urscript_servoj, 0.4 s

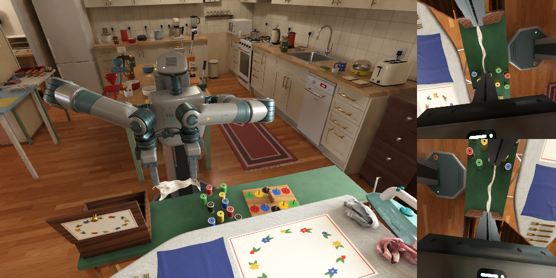R joints 136 31 -123 103 -53 77 -32, 563 -174 1038, 0 1 -100, 100 -4 0, 2. L joints 108 11 -83 89 108 -100 -11, 567 -28 1038, 0 0 -100, -100 2 0, 2. Torso joints 574. Base. Camera 1239 -136 1633, -82 21 -54, 27 96 -3
servoj([2.3692, 0.5407, -2.1519, 1.7909, -0.9326, 1.3502, -0.5567]) # right
rq_move(252) # right
servoj([1.8936, 0.1981, -1.4540, 1.5476, 1.8795, -1.7510, -0.1990]) # left
rq_move(252) # left
set_torso([0.574])
set_base([0.000, 0.000, 0.0000])

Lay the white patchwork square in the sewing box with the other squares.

servoj([2.3689, 0.5380, -2.1518, 1.7896, -0.9318, 1.3507, -0.5551]) # right
rq_move(253) # right
servoj([1.8929, 0.2003, -1.4536, 1.5490, 1.8795, -1.7506, -0.2004]) # left
rq_move(255) # left
set_base([0.000, -0.114, -0.0016])
